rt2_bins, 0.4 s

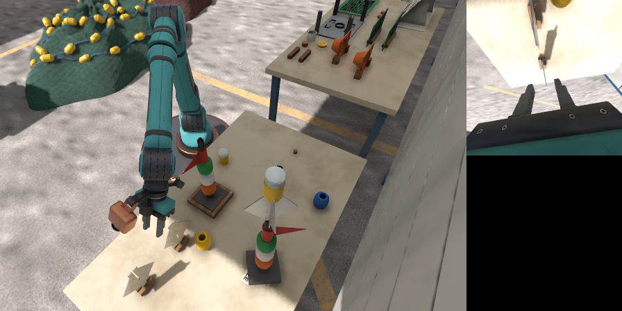R 196 -760 234, -14 -42 -90, 95 -32 0, 40. Camera 529 -1069 981, -15 64 -75, 98 19 -4

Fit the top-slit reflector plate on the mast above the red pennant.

0 116 99 91 127 129 114 162
